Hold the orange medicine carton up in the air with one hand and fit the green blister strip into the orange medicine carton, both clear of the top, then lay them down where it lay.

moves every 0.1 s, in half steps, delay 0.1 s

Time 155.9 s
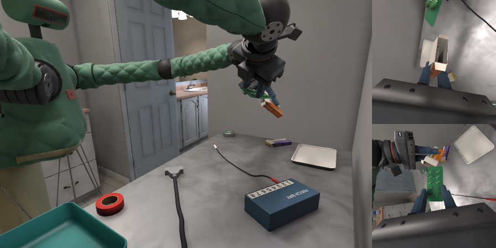C515 R537516389518567572556553437035e413451300 L566534416544582462434558548017e467497540

R485482521512514521500 L520466500508490469500
R520500534509510519500 L519468501508490471500e497474473
R545512537506506512500 L516472499507490473500e499474467
R539512528504504505500 L510480500506494482500
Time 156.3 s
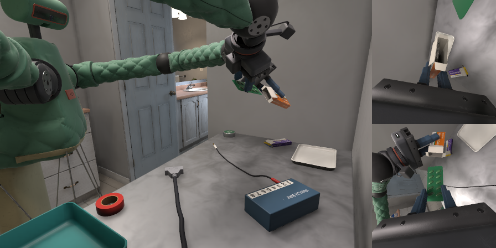C515 R534512392515563576541566437035e412449300 L570527415564572471445568548017e467489539

R523506516502502501500 L501486498503496490500
R507498507 L496488499502498494500
hold
hold
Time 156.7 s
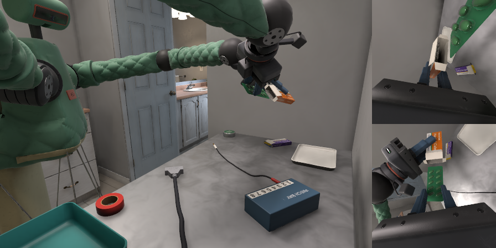C515 R540515396515562577538568437035e419449303 L572525415571566476450572548017e467486537

hold
hold
R499496502 L499498502
L496496502
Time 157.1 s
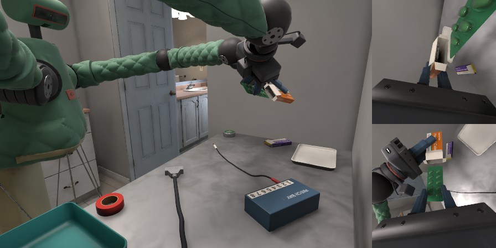C515 R540515396515562577538568437035e419449304 L572525415571566476450572548017e466486537

L493494503
hold
hold
hold
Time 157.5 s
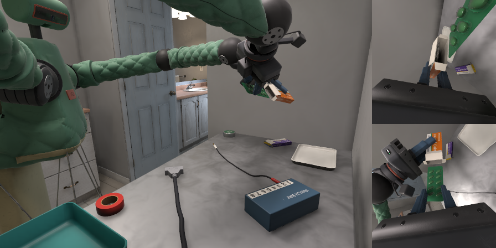C515 R540515396515562577538568437035e419449304 L572524415571566476450572548017e466486538

R502498504503500500500
R505498506
R505498506
R507496507
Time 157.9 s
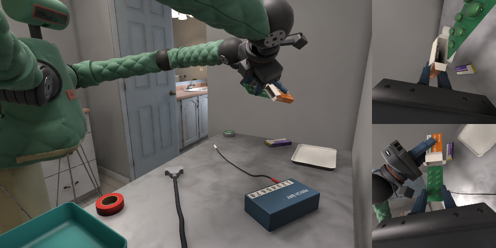C515 R541515397515561578538569438035e420450304 L572525415571566476450572548017e466486538

R509498509
R510500510
R516500512
R519502514
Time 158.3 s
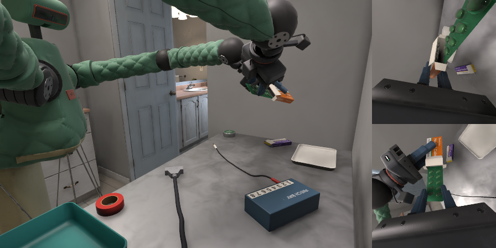C515 R544516399515561578539569438035e423450305 L572524415571566476450572548017e466486538

R523504516
R524504518
R524504518
R523504516
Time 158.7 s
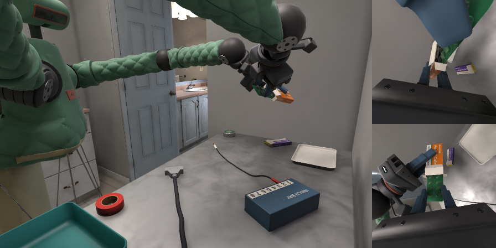C515 R550518402515561578538569438035e429449309 L572525415571566476450572548017e466486538

R517500514
R509500509500500500507
R502496504
R499496502
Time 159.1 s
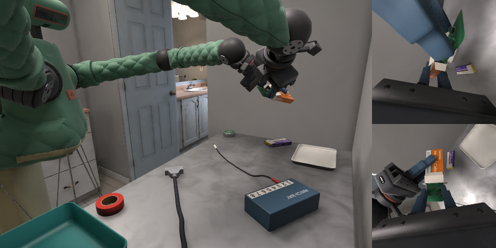C515 R554519404514561578538569438035e433449312 L572525415571566476450572548017e466486538

hold
R494496501
R485494497495494511500
R475490490489486522500
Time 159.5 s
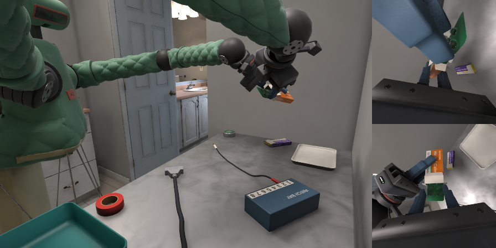C515 R554519404514562577538569438042e433449312 L572525415571566476450572548017e466486538

R469488488487484525500
R465492484486482527500
R464502481486482527500
R468516482484482525500
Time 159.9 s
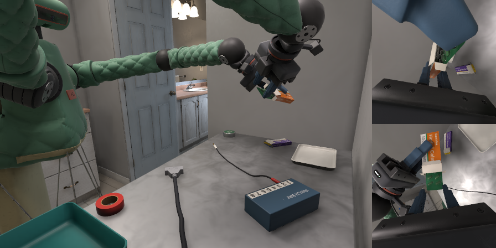C515 R548518401492570571533569436042e436442318 L572524415571566476450572548017e466486538

R477520491484482525500
R490516503486484527500
R507512510486484527500
R521506515486484527500
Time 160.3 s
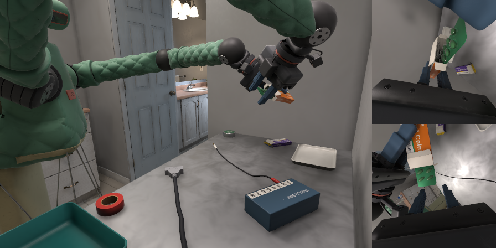C515 R545522399469573561527568432042e445438328 L572525415571566476450572548017e466486538

R529504521487484525500
R531504522488484521500e592534584
R523502516493490513500e568544549
R511500508e540540519
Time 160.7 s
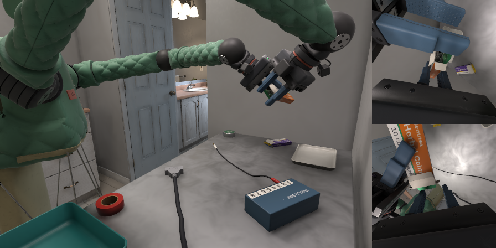C515 R552524403451572549524565428042e460439345 L572525415571566476450572548017e466486538

L494494498
hold
R498496503 L496494502
hold
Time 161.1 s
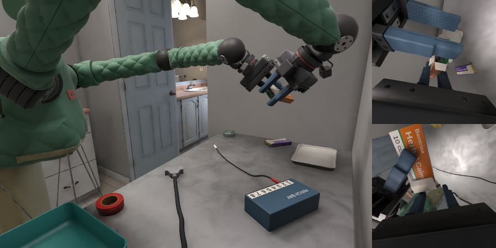C515 R553524404450571549524566429042e463441346 L572524415571566476450572549017e466485538

R496498502
R489494495498502499500
R479486485498502496500 L494496501
R462478470496502492500 L493500503498502503500
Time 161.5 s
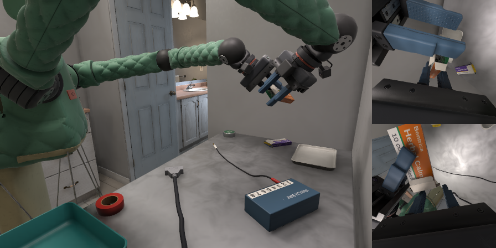C515 R552524403450572549524565428042e462441345 L572525415571566476450572548017e466486537

R450472459493502490540 L489506505496504509500
R457474457488504482540 L482516504493506520500
R473480458485506477540 L479524505492508529500
R490488463483508473540 L478530506491510533500e504544491
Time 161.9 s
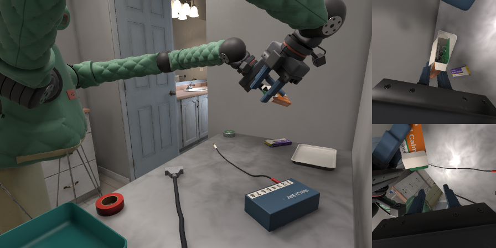C515 R544520394460580545529558424057e450436335 L569527415563572471444568548017e467488539

R501494468483508473540 L476532505490512535500
R505494472483506473524 L474532506490512535500
R505496472483506473500 L472532505490512535500
R504492474483508473500 L474526506491512533500
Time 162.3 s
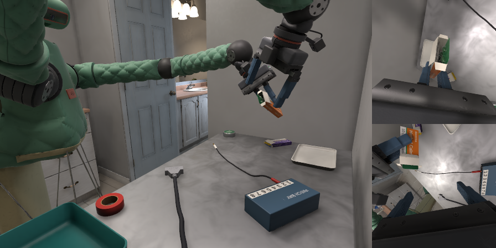C515 R545519387480591536535541416110e440429331 L564535416540583460432556548017e467497541

R503492472481508472500 L472528505490512535500
R503492472481508472500 L472526505490512535500
R505492472483508473500 L472526505491512533500
R505490472483506473500 L472526505491512533500
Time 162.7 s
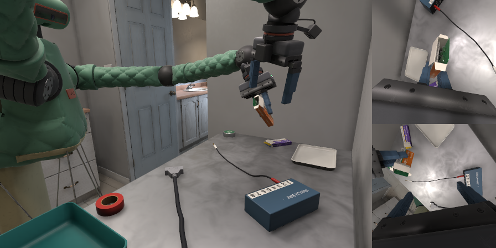C515 R546519380502597525536522409110e431422329 L559542417514586451424541551017e468507539

R505490472483506473500 L472526505490512535500e500540453
R505492472483508473500e488490506 L472526505490512535500e498536452
R505490472483508473500e489502495 L473524507490512535500
R503490475485506477500e492512487 L474522506491510533500
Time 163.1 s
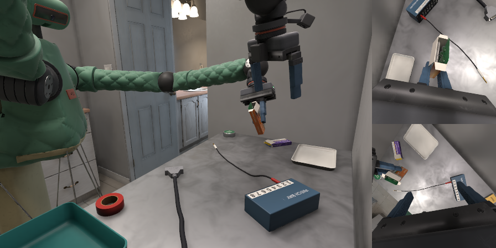C515 R548518374523597512534504406110e423415331 L553548417487582444421525555017e467515535

R501490481488506479500e499512487 L474524506491510533500
R501494488491504486500e508508496 L476532505491510530500
R500494493494502491500e515502506 L479538505493510527500
L485546504495510524500
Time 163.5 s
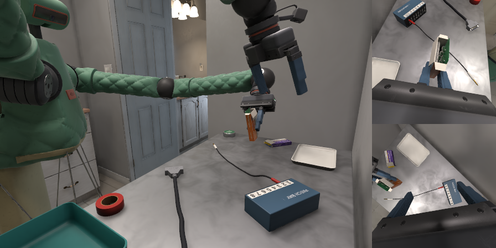C515 R549517370536593503530492405110e418415328 L549555418464572441421511560017e467523528

L488546503496508519500
L489544502495504514500
L492534501497502510500
L493522503498502506500
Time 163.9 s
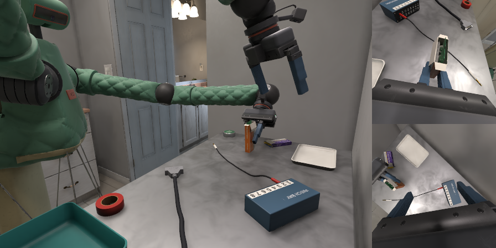C515 R549517369537593503530491405110e418414329 L547565418453564440423502564017e465529520

L493512503499502504500
L495504504
hold
hold
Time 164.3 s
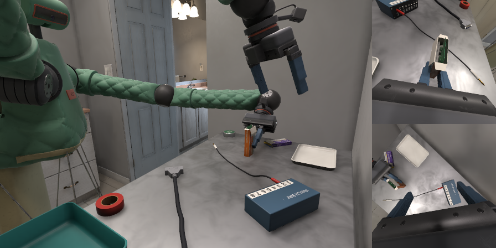C515 R549516370537593503530491405110e418414329 L547568418450562440424500565017e465531516

L494498501498500499527
hold
L496498502500500500500
hold
hold
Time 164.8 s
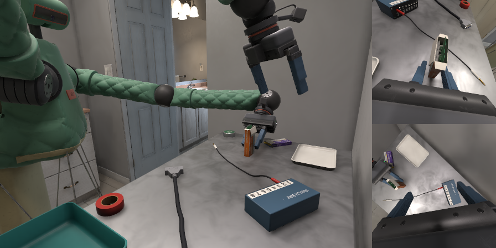C515 R549516370537593503530491405110e418414329 L547569418450562440424501565044e464531516

R496494502
L496488505500500500516
L499478509
L504460515500500500540
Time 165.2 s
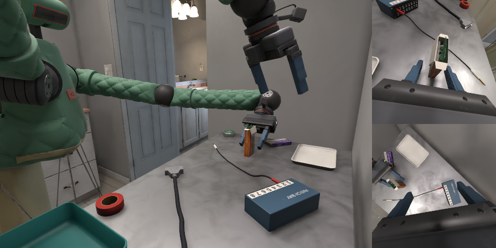C515 R549516370537593503530491405110e418414329 L547568418450562440424500565060e465531516

L512438524500500500540
L514416525500500500528
L509404521
L503406517e501436464
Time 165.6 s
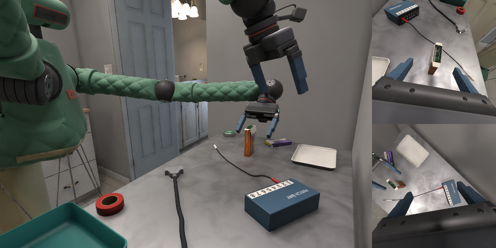C515 R549516370537593503530491405110e418414329 L551556422449562440424500565100e466524516

L501418513e498440462
L500432510e496448455
L496456505
L495474504
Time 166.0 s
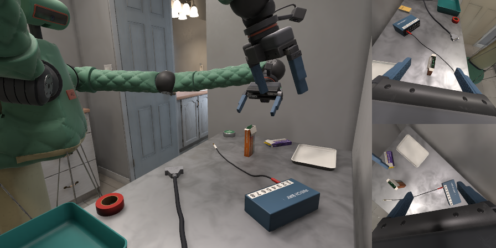C515 R549516370537593503530491405110e418414329 L552539425449562440424500565109e467513517

L493488503
L493494503
hold
hold
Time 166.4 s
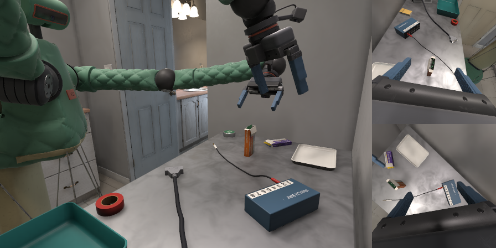C515 R549516370537593503530491405110e418414329 L553536425449562440424500565109e467511516

hold
hold
L492496504
hold
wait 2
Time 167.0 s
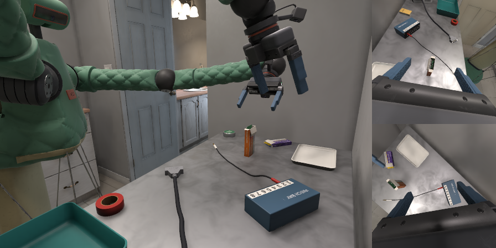C515 R549516369537593503530491405110e418414329 L553536425449562440424500565109e467512517

hold
hold
hold
hold
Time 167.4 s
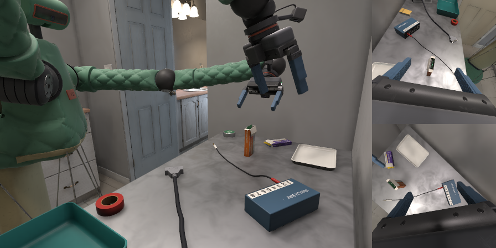C515 R549516369537593503530491405110e418414329 L552536425449562440424500565109e467512517

hold
hold
hold
hold
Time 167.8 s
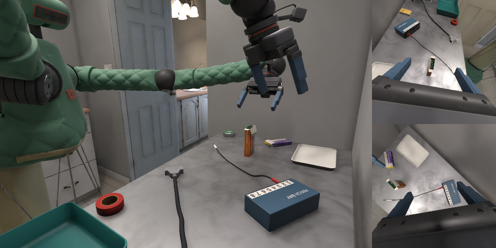C515 R549516369537593503530491405110e418414329 L552536425449562440424500565109e467512517

done
